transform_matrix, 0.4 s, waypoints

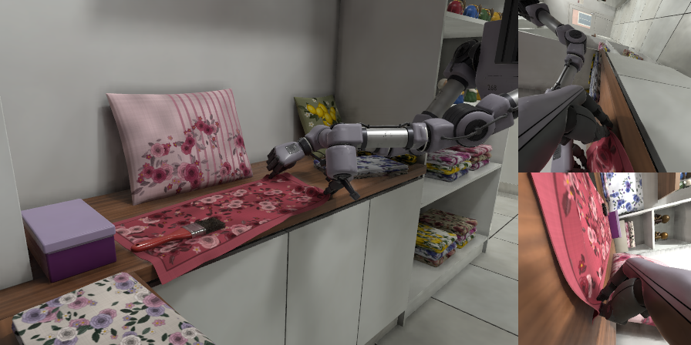R 734 -251 16, 53 -41 -74, 76 62 20, 0, tips 13 35 125, 20 48 125, 5 43 69, -11 40 61, -27 38 55. L 603 -44 16, 27 -61 -74, 80 57 -18, 0, tips 11 -46 124, 21 -53 127, 5 -44 70, -11 -40 62, -27 -38 56. Base. Camera 1001 958 376, -18 -95 -27, -98 18 1
right matrix: -0.379 0.756 0.534 0.734 0.663 0.624 -0.414 -0.251 -0.646 0.197 -0.738 0.016; gripper: 0.000; thumb: 0.013 0.035 0.125; index: 0.020 0.048 0.125; middle: 0.005 0.043 0.069; ring: -0.011 0.040 0.061; little: -0.027 0.038 0.055
left matrix: -0.535 0.801 0.269 0.603 0.547 0.571 -0.612 -0.044 -0.644 -0.181 -0.743 0.016; gripper: 0.000; thumb: 0.011 -0.046 0.124; index: 0.021 -0.053 0.127; middle: 0.005 -0.044 0.070; ring: -0.011 -0.040 0.062; little: -0.027 -0.038 0.056
base: 0.000 0.000 0.000

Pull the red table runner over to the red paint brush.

right matrix: -0.382 0.777 0.500 0.743 0.662 0.607 -0.439 -0.243 -0.645 0.163 -0.747 0.046; thumb: 0.016 0.047 0.122; index: 0.019 0.038 0.121; middle: 0.005 0.043 0.064; ring: -0.011 0.041 0.057; little: -0.027 0.039 0.052
left matrix: -0.533 0.793 0.294 0.610 0.547 0.588 -0.595 -0.038 -0.645 -0.157 -0.748 0.046; thumb: 0.015 -0.053 0.122; index: 0.020 -0.041 0.122; middle: 0.005 -0.044 0.065; ring: -0.011 -0.041 0.057; little: -0.027 -0.039 0.053
